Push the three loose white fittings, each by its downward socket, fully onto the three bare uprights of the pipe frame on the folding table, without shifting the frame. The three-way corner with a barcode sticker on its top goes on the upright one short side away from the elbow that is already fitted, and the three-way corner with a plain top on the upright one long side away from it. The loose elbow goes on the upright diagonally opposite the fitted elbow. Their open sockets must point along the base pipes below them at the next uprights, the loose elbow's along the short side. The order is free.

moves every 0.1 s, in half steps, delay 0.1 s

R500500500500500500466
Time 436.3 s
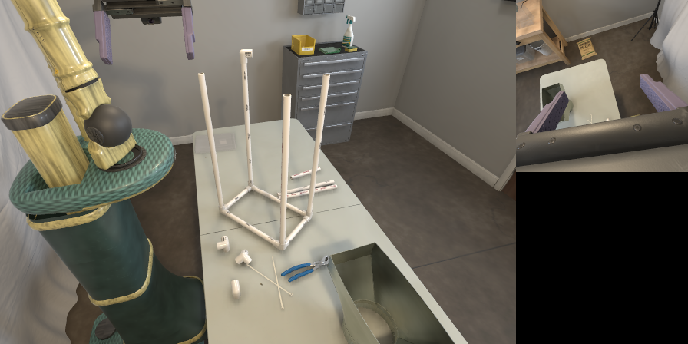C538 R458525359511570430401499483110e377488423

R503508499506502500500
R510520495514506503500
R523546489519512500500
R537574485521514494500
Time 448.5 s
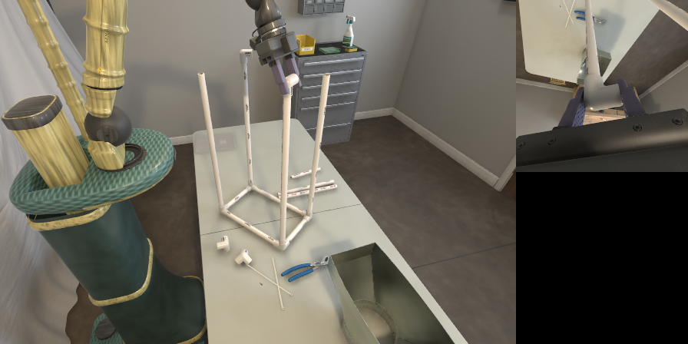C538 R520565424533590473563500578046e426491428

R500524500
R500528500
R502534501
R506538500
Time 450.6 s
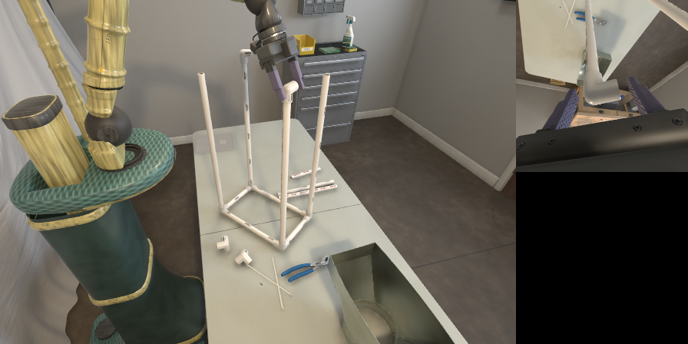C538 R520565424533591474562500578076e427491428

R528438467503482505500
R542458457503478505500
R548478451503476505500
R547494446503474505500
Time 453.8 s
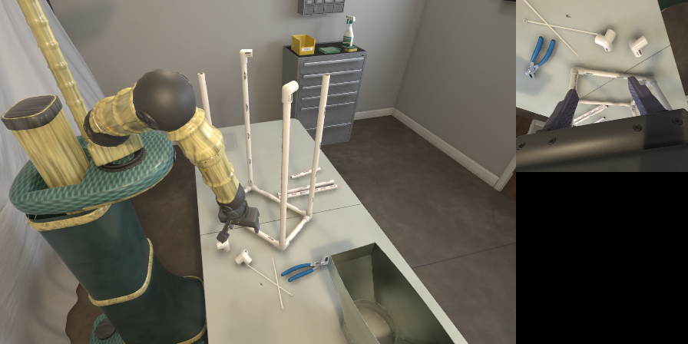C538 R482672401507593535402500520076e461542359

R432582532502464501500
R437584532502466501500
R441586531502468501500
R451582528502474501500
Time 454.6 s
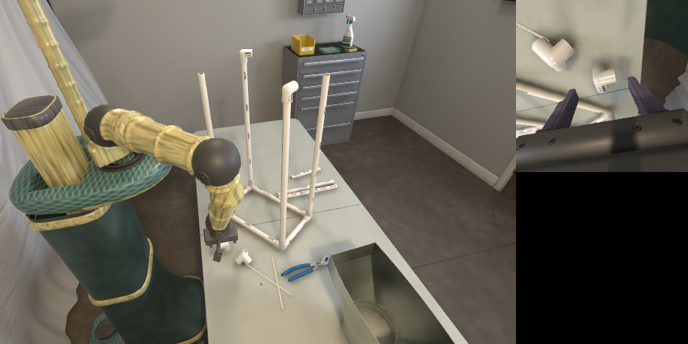C538 R461706413492592538402500480076e477577365

hold
hold
hold
hold
R499512510
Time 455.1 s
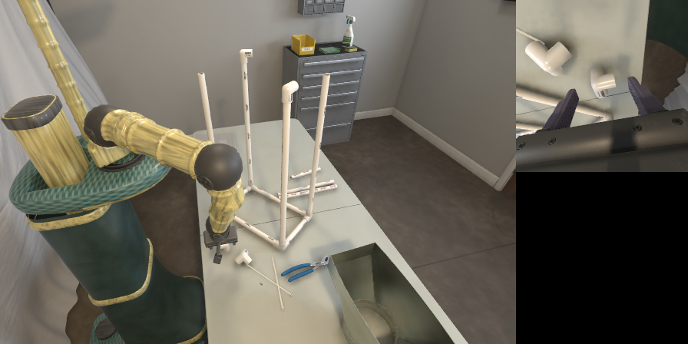C538 R461708413492592538402500480076e478581366

R498524520500498500500
R494536530
R494542532500498500500
R493544527500498500500
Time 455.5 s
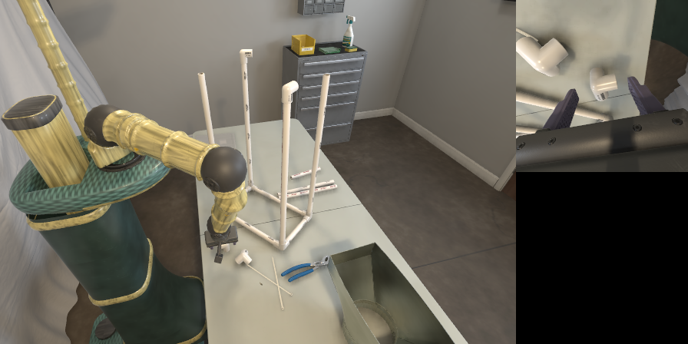C538 R460713417492592538402500479076e480587370

R494540523500498500500
R494532517
R496524511
R498512506
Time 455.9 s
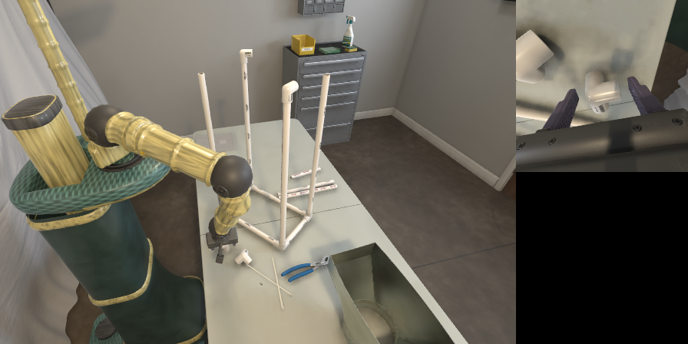C538 R459722423491592538403500477076e482596375

R499504502
hold
R500500500500500500460
R500500500500500500460
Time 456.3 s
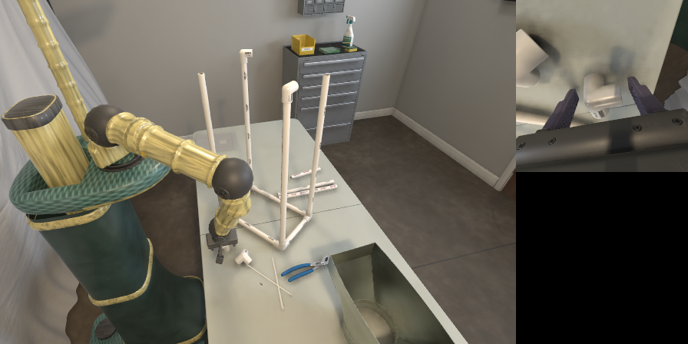C538 R459724423491592538403500478076e482598376

R500500500500500500460
R500500500500500500460
R500500500500500500490
R500500500500500500490
R500500500500500500490
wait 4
R504474506500502500500
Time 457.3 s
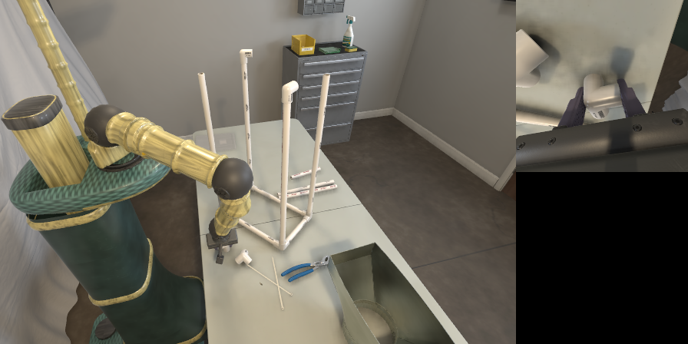C538 R459724423491592538403500478046e482598376

R510446514500504500500
R520426530498508499500
R530418542496512499500e523418539
R539414549496516499500e518412548
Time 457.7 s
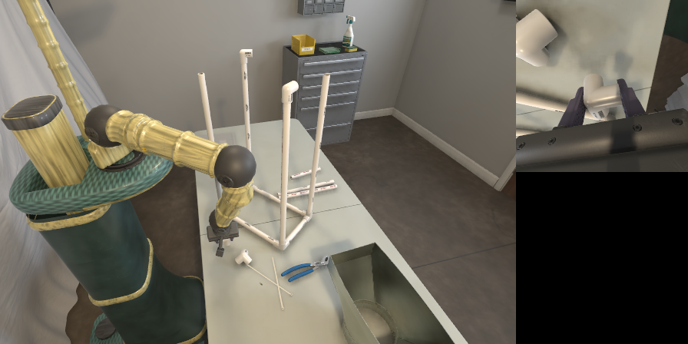C538 R462714426493592538402500481046e485588379

R540414551496518499500e513410555
R543416554496520501500
R547418556497522501500
R548416554496524501500
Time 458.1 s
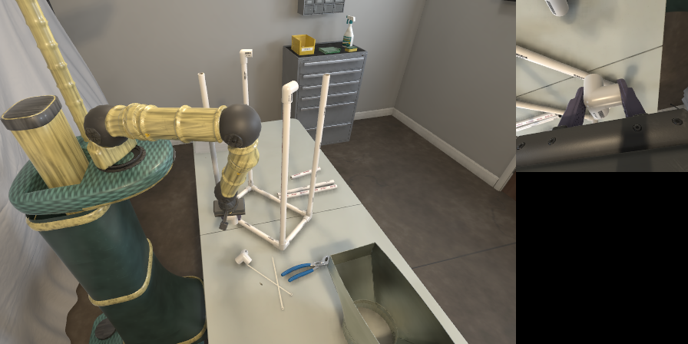C538 R470695438498594535400500494046e488568392

R546416551496524499500
R544414551496522499500
R545414549496524501500
R543412548497524501500
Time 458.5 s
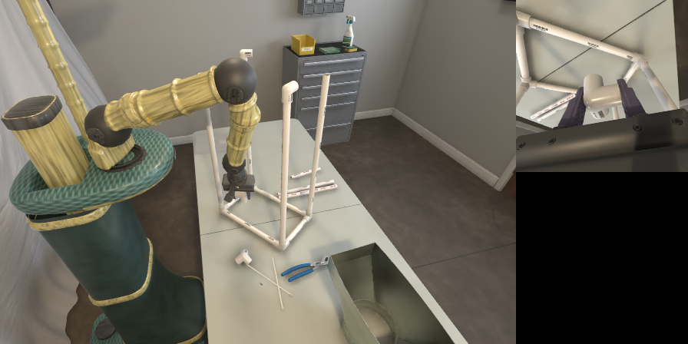C538 R481677449504595531401500512046e485547405

R542410545497524501500
R541408541496526501500
R541406537496528501500
R537404533497530501500
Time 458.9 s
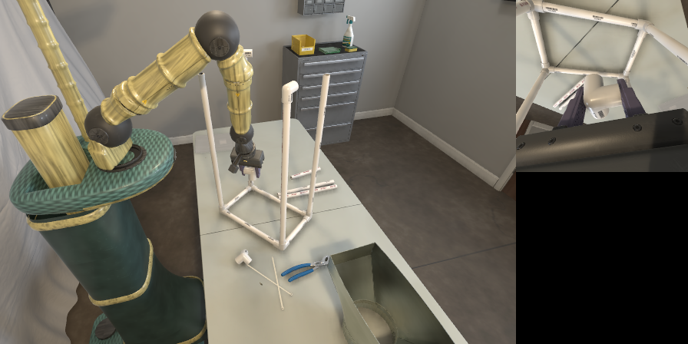C538 R490657459509596527405500531046e475527419

R533402528497530501500
R531398521497530501500
R528396518497532501500
R522392511498532499500e410442550
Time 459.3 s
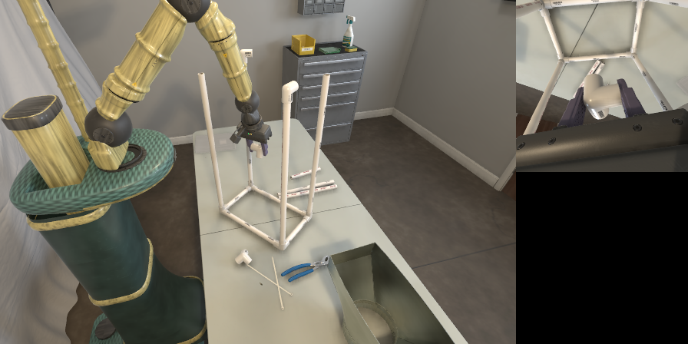C538 R498635465514596523414500552046e458510432

R516392503498534499500
R508392496500536500500
R499396489500536500500
R493400483501534498500
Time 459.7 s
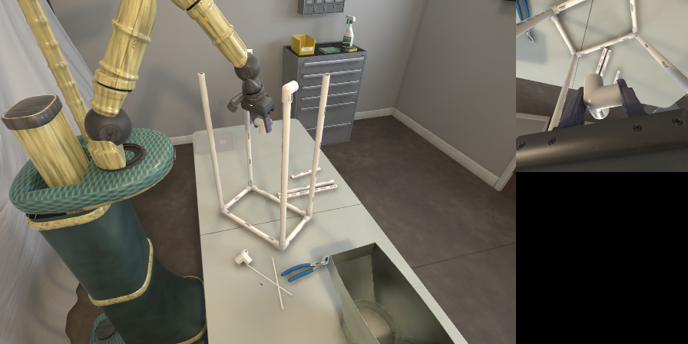C538 R501612466519597518431500572046e439498440

R485406480501534498500
R480414479501534498500
R478420478501532498500
R475428479501530496500
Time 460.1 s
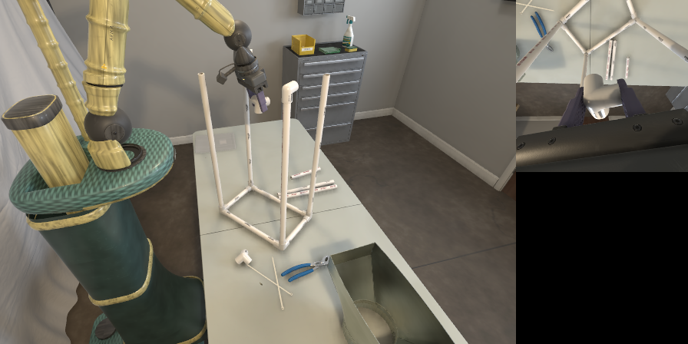C538 R498591462524596513452500588046e422491436

R471436480501530496500
R468444483501528498500
R467448485501528498500
R466452487501528496500
